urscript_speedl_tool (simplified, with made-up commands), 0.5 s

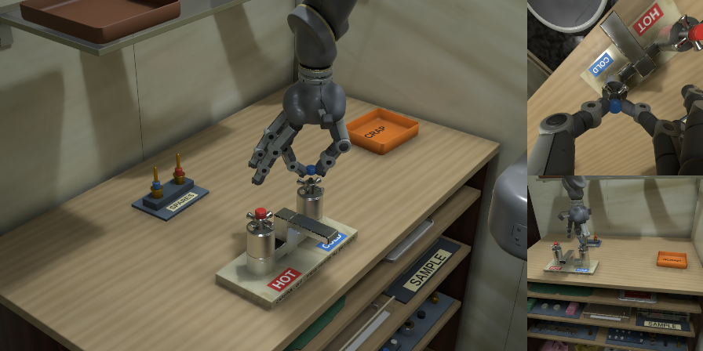R 92 692 1214, -1 100 0, -99 0 -12, 12, tips 0 -19 175, 30 103 173, 0 16 177, -30 103 173. Camera 860, 0 51 86, 100 0 0

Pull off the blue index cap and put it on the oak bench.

speedl(in_tool([0.000, 0.000, -0.012, 0.00, 0.00, 0.00]), a=5)
rq_move(255)
set_thumb([0.000, 0.000, 0.000])
set_index([0.000, -0.007, 0.004])
set_middle([0.000, 0.000, 0.000])
set_ring([0.000, -0.007, 0.004])
